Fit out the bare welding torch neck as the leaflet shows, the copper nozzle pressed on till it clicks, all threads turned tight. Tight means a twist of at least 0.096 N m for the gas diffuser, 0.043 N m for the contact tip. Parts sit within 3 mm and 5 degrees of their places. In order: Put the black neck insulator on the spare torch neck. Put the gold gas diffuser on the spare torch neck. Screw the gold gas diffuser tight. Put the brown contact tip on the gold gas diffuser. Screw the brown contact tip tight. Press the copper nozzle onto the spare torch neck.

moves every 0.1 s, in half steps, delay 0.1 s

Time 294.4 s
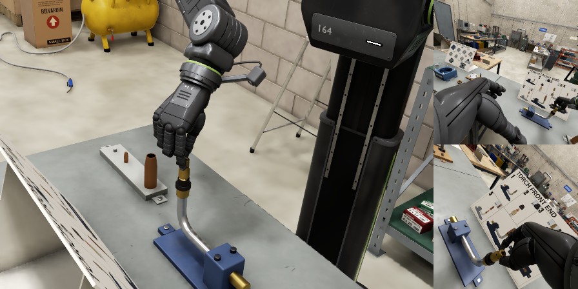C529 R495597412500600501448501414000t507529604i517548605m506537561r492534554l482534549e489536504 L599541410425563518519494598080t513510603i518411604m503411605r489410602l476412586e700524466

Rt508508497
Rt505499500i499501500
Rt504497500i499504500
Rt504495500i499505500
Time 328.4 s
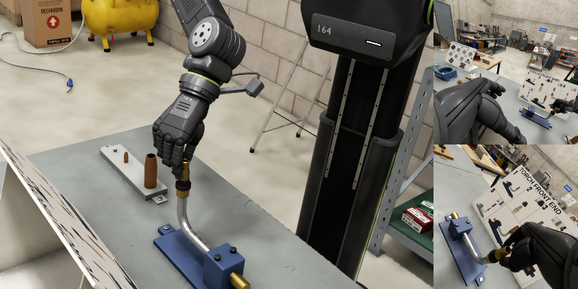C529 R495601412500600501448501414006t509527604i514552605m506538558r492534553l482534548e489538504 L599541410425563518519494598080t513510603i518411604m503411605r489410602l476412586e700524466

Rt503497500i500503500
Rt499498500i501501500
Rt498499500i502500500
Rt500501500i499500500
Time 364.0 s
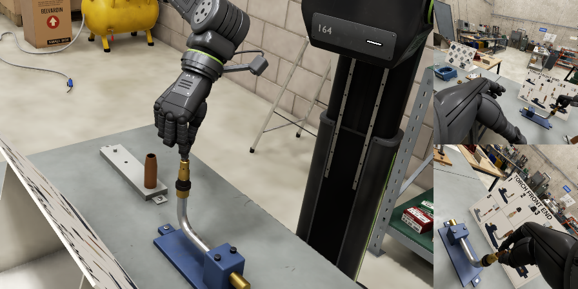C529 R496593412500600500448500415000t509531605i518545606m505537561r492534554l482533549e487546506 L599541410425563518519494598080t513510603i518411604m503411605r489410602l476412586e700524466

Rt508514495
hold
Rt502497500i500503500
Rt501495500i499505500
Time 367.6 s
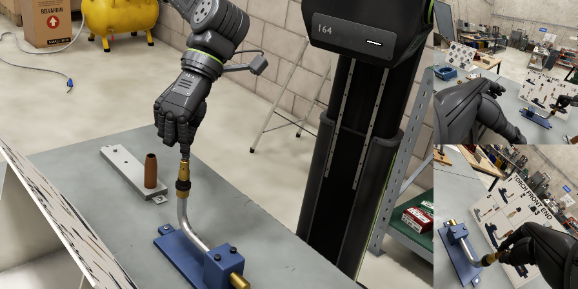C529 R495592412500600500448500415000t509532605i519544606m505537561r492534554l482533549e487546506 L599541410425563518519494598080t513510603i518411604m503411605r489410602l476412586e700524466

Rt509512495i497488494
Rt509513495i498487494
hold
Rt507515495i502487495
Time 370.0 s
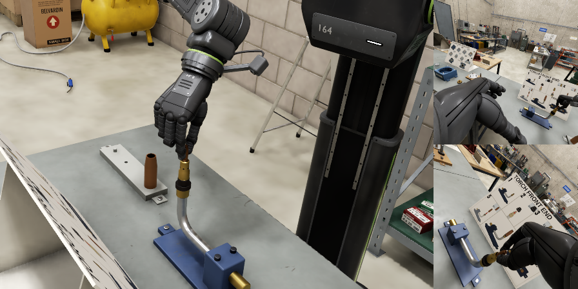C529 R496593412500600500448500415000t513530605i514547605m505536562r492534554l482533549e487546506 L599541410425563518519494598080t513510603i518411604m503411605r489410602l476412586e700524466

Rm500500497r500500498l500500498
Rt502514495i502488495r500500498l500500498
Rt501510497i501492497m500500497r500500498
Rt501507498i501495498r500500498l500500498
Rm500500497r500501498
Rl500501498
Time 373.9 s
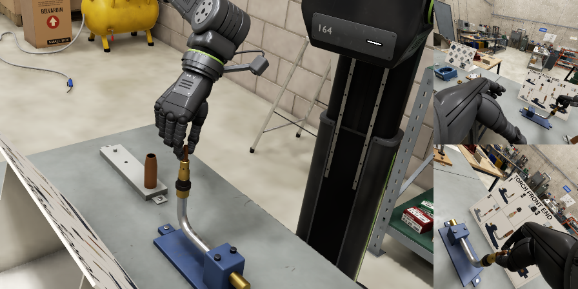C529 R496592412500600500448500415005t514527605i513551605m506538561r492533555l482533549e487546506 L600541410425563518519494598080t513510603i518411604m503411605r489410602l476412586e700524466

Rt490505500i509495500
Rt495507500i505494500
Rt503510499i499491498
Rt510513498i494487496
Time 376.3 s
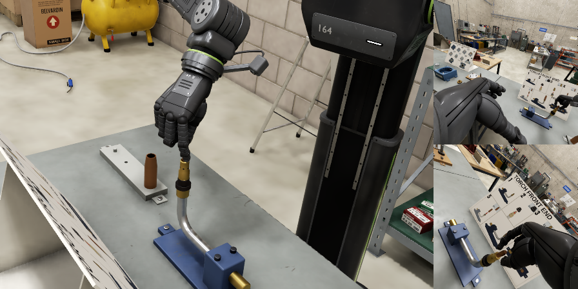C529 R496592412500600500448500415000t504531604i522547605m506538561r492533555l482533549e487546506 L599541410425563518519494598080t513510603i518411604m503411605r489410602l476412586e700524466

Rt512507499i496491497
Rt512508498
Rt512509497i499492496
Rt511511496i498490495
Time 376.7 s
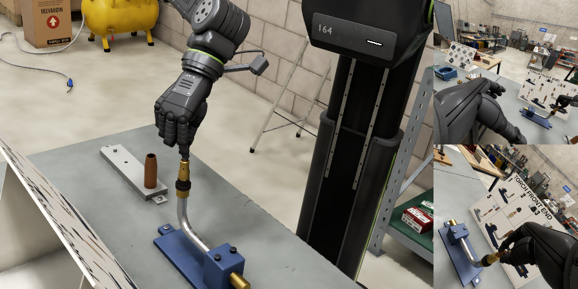C529 R496592412500600500448500415000t507533605i518545605m506538561r492533555l482533549e487546506 L600541410425563518519494598080t513510603i518411604m503411605r489410602l476412586e700524466

Rt510512495i498489494
Rt509513495i498487494
Rt509515494
Rt508516494
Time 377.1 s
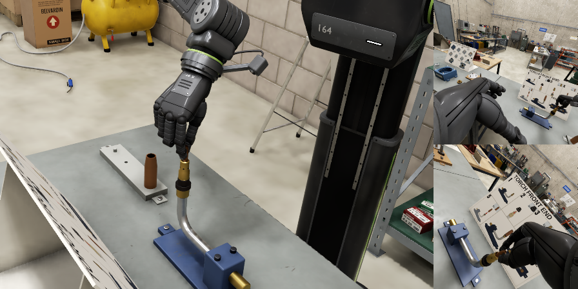C529 R495593412500600500448500415000t510531605i515546605m506538561r492533555l482533549e487546506 L599541410425563518519494598080t513510603i518411604m503411605r489410602l476412586e700524466

hold
Rt503499499i500502500
Rt503496500i500505500
Rt502495500i499506500
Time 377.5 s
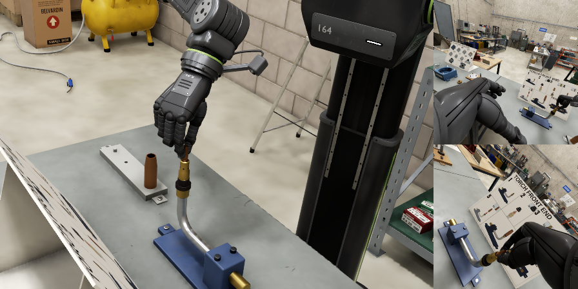C529 R495593412500600500448500415000t512530605i514547605m506538561r492533555l482533549e487546506 L599540410425563518519494598080t513510603i518411604m503411605r489410602l476412586e700524466

Rt498497500i501504500
Rt493499500i505501500
Rt490503500i509497500
Rt491505500i509495500
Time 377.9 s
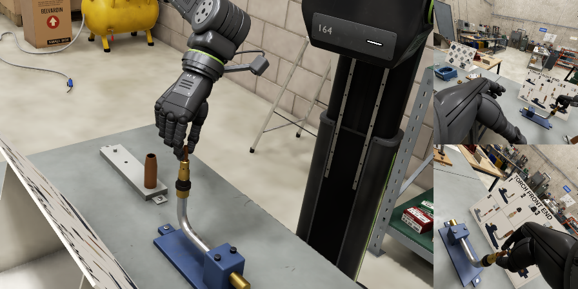C529 R496592412500600500448500415006t511526605i515552605m506538561r492533555l482533549e487546506 L600541410425563518519494598080t513510603i518411604m503411605r489410602l476412586e700524466

Rt497507499i504494499
Rt505510499i497490498
Rt511513497i494486495
Rt513508499i495490497
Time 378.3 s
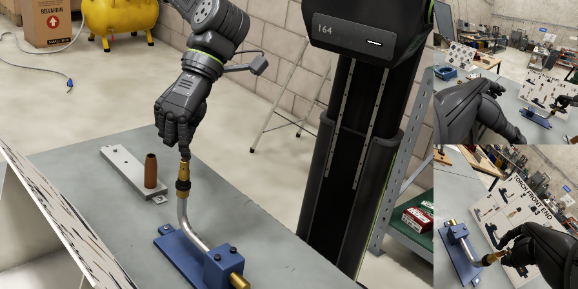C529 R496592412500600500448500415000t505533604i522545604m506538561r492533555l482533549e487546506 L599541410425563518519494598080t513510603i518411604m503411605r489410602l476412586e700524466

Rt512507498
Rt511508497
Rt511510496i498490495
Rt510512495
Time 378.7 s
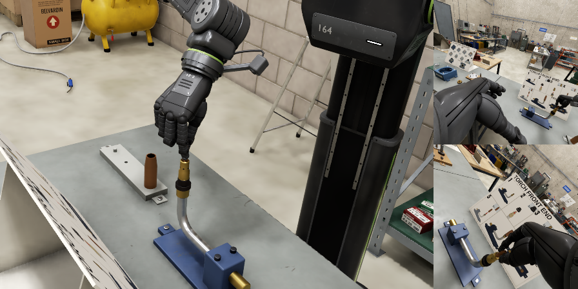C529 R496592412500600500448500415000t509532605i518545605m506538561r492533555l482533549e487546506 L599540410425563518519494598080t513510603i518411604m503411605r489410602l476412586e700524466

Rt509514495i498488494
Rt509515494
hold
Ri502486494
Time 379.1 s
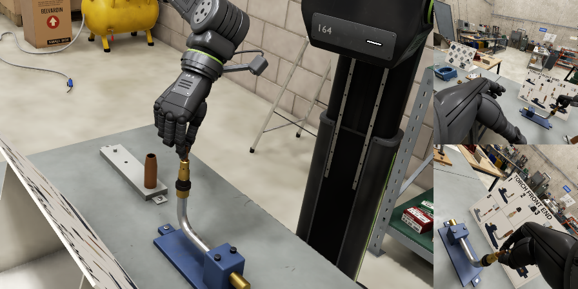C529 R495592412500600500448500415000t511531605i514546605m506538561r492533555l482533549e487546506 L599541410425563518519494598080t513510603i518411604m503411605r489410602l476412586e700524466

Rt503500500i500501500
Rt502497500i499504500
Rt502495500i498506500
Rt500496500
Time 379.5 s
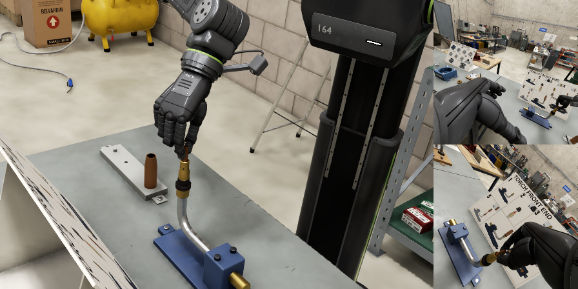C529 R496592412500600500448500415002t513528605i513549605m506538561r492533555l482533549e487546506 L599540410425563518519494598080t513510603i518411604m503411605r489410602l476412586e700524466

Rt496498500i504502500
Rt491502500i508498500
Rt490505500i510495500
Rt494506500i506494500
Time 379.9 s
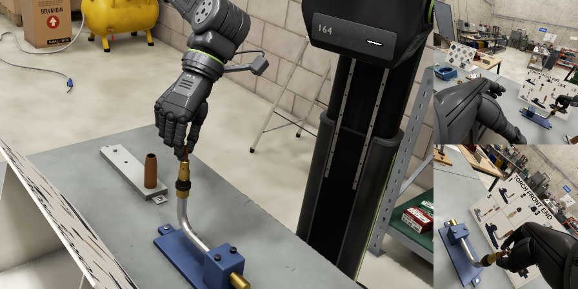C529 R496592412500600500448500415005t508527605i519551605m506538561r492533555l482533549e487546506 L599541410425563518519494598080t513510603i518411604m503411605r489410602l476412586e700524466

Rt502509499i500492498
Rt509512498i495488496
Rt511513497i494486495
Rt512507498i496491497
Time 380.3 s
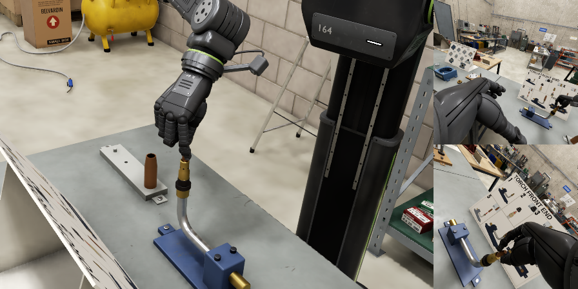C529 R496592412500600500448500415000t506534605i521543604m506538561r492533555l482533549e487546506 L599541410425563518519494598080t513510603i518411604m503411605r489410602l476412586e700524466

Rt512508498
Rt512509497i497491495
Rt511511496i497490495
Rt510513495i497489494
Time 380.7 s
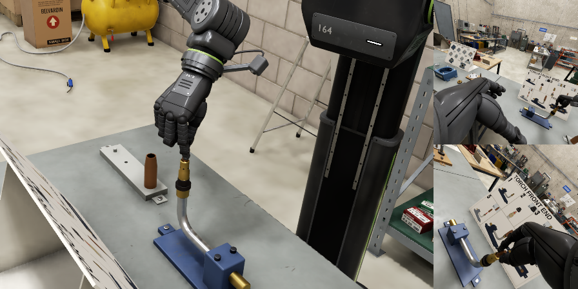C529 R496592412500600500448500415000t508532605i519544605m506538561r492533555l482533549e487546506 L599541410425563518519494598080t513510603i518411604m503411605r489410602l476412586e700524466

Rt509514494
Rt509515494i499487494
hold
Rt507517494
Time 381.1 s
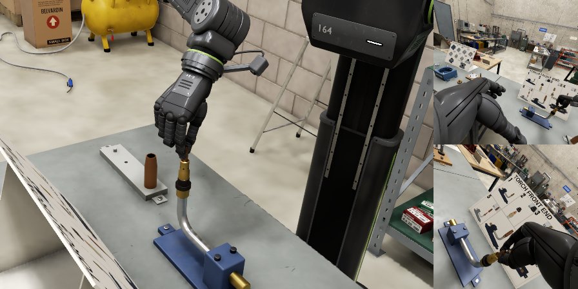C529 R496593412500600500448500415000t511531605i514546605m506538561r492533555l482533549e487546506 L599541410425563518519494598080t513510603i518411604m503411605r489410602l476412586e700524466

Rt502499499i500503500
Rt501496499i499506500
Rt501495500
Rt497497500i502503500
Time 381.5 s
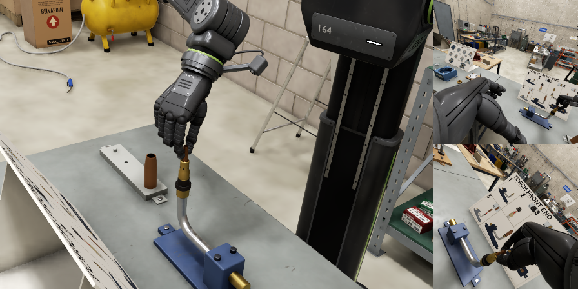C529 R496592412500600500448500415003t514528604i513550605m506538561r492533555l482533549e487546506 L599540410425563518519494598080t513510603i518411604m503411605r489410602l476412586e700524466

Rt492500500i506500500
Rt490504500i509497500
Rt491505500i508495500
Rt499507500i503493499
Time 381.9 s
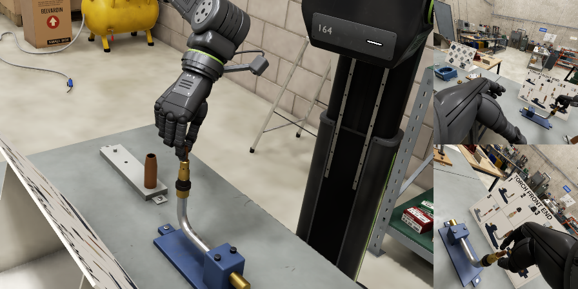C529 R496592412500600500448500415005t507527605i519551605m506538561r492533555l482533549e487546506 L600541410425563518519494598080t513510603i518411604m503411605r489410602l476412586e700524466

Rt507511498i497489497
Rt512514497i494486495
Rt512508499i495491497
Rt511507498
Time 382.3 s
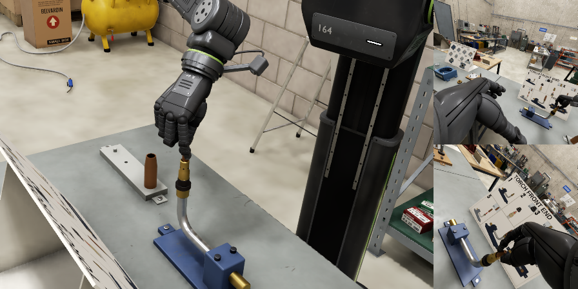C529 R496592412500600500448500415000t507534604i520543604m506538561r492533555l482533549e487546506 L599541410425563518519494598080t513510603i518411604m503411605r489410602l476412586e700524466

Rt511509497
Rt511511496
Rt510513495i498489494
hold
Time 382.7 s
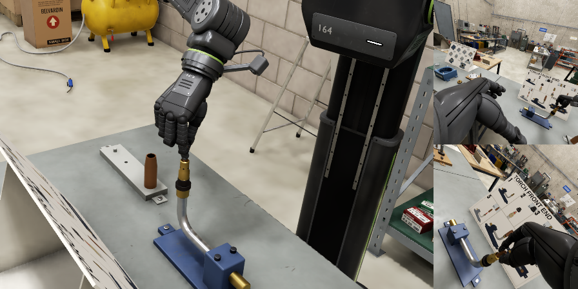C529 R496592412500600500448500415000t509532605i518545605m506538561r492533555l482533549e487546506 L599541410425563518519494598080t513510603i518411604m503411605r489410602l476412586e700524466

Rt509515494i499487494
hold
hold
Rt502499500i500501500
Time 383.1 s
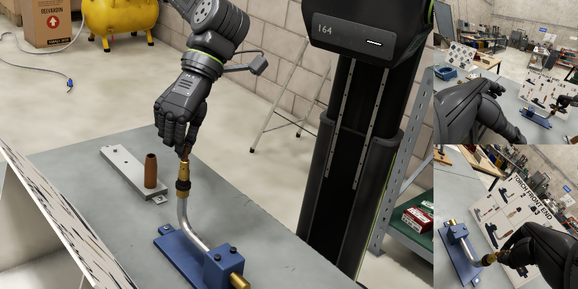C529 R495592412500600500448500415000t512531605i514547605m506538561r492533555l482533549e487546506 L599540410425563518519494598080t513510603i518411604m503411605r489410602l476412586e700524466

Rt502496500i500504500
Rt502495500i499506500
Rt500497500i501504500
Rt494499500i504502500
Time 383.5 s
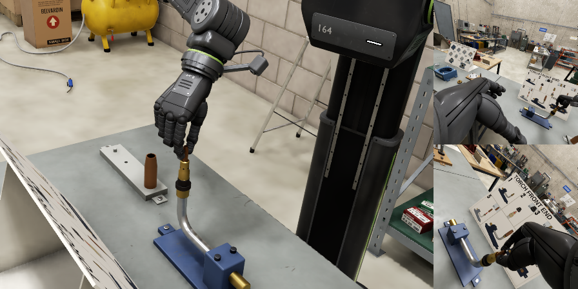C529 R496592412500600500448500415004t514527605i513550605m506538561r492533555l482533549e487546506 L599541410425563518519494598080t513510603i518411604m503411605r489410602l476412586e700524466

Rt490502500i508498500
Rt490505500i509495500
Rt495506499i505494499
Rt504510499i499491498
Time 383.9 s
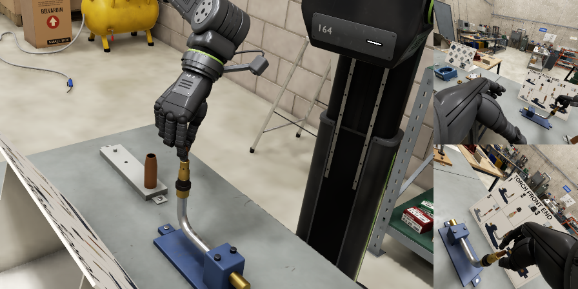C529 R496592412500600500448500415002t503529605i522549605m506538561r492533555l482533549e487546506 L599540410425563518519494598080t513510603i518411604m503411605r489410602l476412586e700524466

Rt510513498i494487496
Rt512513497i495487495
Rt512507498i497492497
Rt512508497
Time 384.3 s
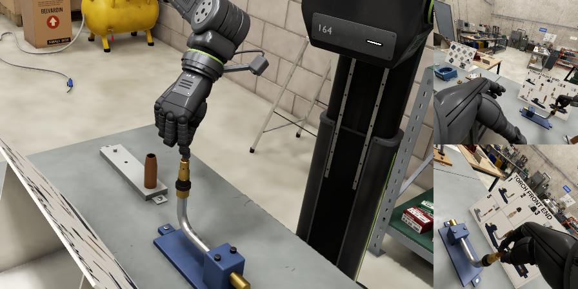C529 R496592412500600500448500415000t507535605i520543604m506538561r492533555l482533549e487546506 L600541410425563518519494598080t513510603i518411604m503411605r489410602l476412586e700524466

Rt511509497i496491495
Rt511511496i497489495
Rt510512495
Rt510514494i498488494
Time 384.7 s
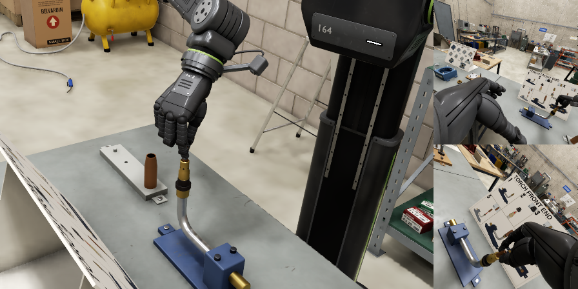C529 R496592412500600500448500415000t508532605i518545605m506538561r492533555l482533549e487546506 L599541410425563518519494598080t513510603i518411604m503411605r489410602l476412586e700524466

Ri497487494
Rt509515494
Ri502487495
Rt503498500i500503500
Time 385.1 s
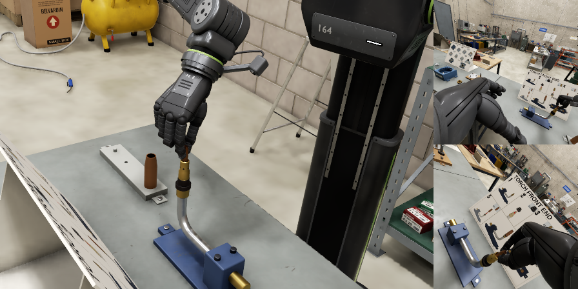C529 R495592412500600500448500415000t511531605i513546605m506538561r492533555l482533549e487546506 L599541410425563518519494598080t513510603i518411604m503411605r489410602l476412586e700524466

Rt503495500i499506500
Rt502495500
Rt497497500i503503500
Rt492501500i507499500
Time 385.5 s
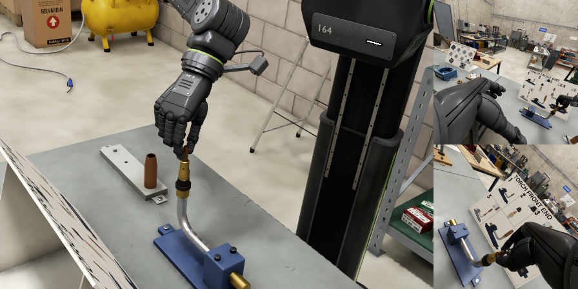C529 R496592412500600500448500415005t514527605i513551605m506538561r492533555l482533549e487546506 L599540410425563518519494598080t513510603i518411604m503411605r489410602l476412586e700524466

Rt489504500i509496500
Rt493506500i507495500
Rt500508500i501493499
Rt508512498i496489496
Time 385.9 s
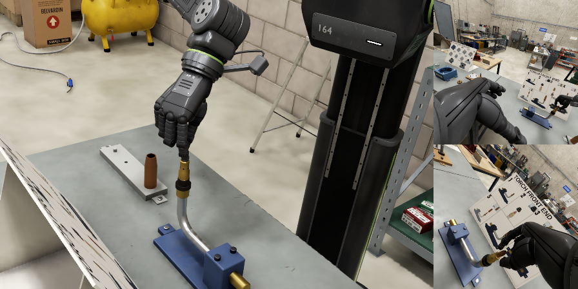C529 R496592412500600500448500415001t503529605i522548605m506538561r492533555l482533549e487546506 L599540410425563518519494598080t513510603i518411604m503411605r489410602l476412586e700524466

Rt512513497i494486495
Rt512507498i496491497
Rt512507498i497492497
Rt511509497
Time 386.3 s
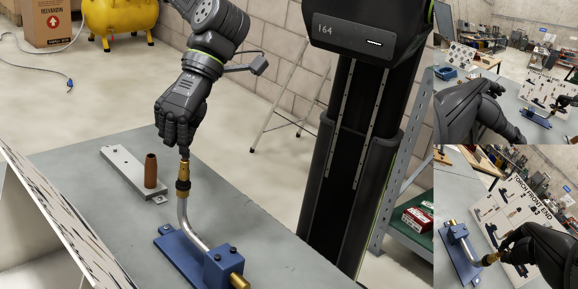C529 R496592412500600500448500415000t507534605i518544605m506538561r492533555l482533549e487546506 L600541410425563518519494598080t513510603i518411604m503411605r489410602l476412586e700524466

Rt511511496i498490495
Rt510512495i498489494
Rt510513495i499488494
Rt509515494
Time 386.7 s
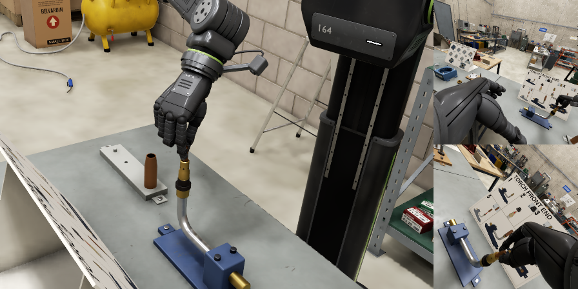C529 R495592412500600500448500415000t509532605i516546605m506538561r492533555l482533549e487546506 L599541410425563518519494598080t513510603i518411604m503411605r489410602l476412586e700524466

hold
Ri501486494
Rt503498500i498502500
Rt504495500i499505500
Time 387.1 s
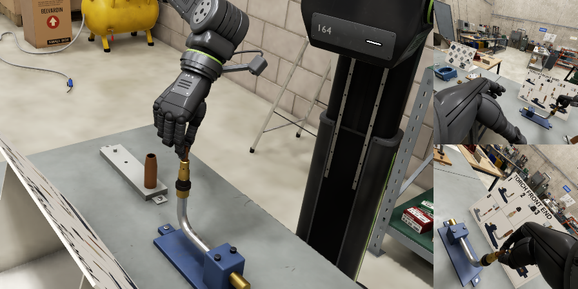C529 R495593412500600500448500415000t511531605i514546605m506538561r492533555l482533549e487546506 L599540410425563518519494598080t513510603i518411604m503411605r489410602l476412586e700524466

Rt503495500i499506500
Rt500496500i501504500
Rt493499500i505501500
Rt490503500i509497500
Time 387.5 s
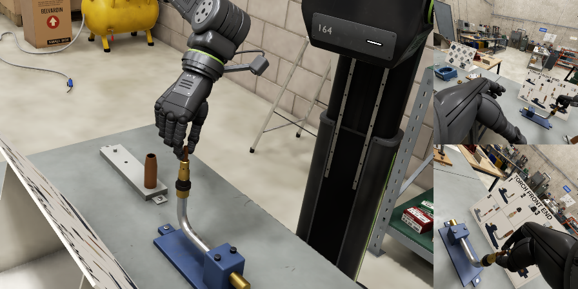C529 R496592412500600500448500415006t513526605i513552605m506538561r492533555l482533549e487546506 L600541410425563518519494598080t513510603i518411604m503411605r489410602l476412586e700524466

Rt491505500i509495500
Rt497507500i504494500
Rt505510499i497490498
Rt511513497i494486495
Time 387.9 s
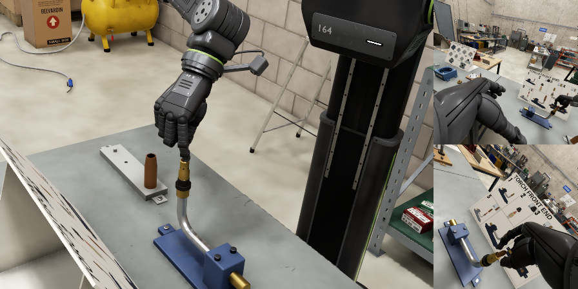C529 R496592412500600500448500415000t504531605i523546605m506538561r492533555l482533549e487546506 L599541410425563518519494598080t513510603i518411604m503411605r489410602l476412586e700524466

Rt513508498i495490496
Rt512507498
Rt511508497
Rt511511497
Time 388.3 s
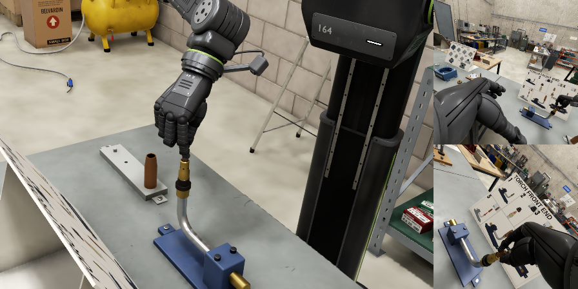C529 R496592412500600500448500415000t508532605i518544605m506538561r492533555l482533549e487546506 L599541410425563518519494598080t513510603i518411604m503411605r489410602l476412586e700524466

Rt510512496i498490495
Rt510514495i498488494
Rt509515494
hold
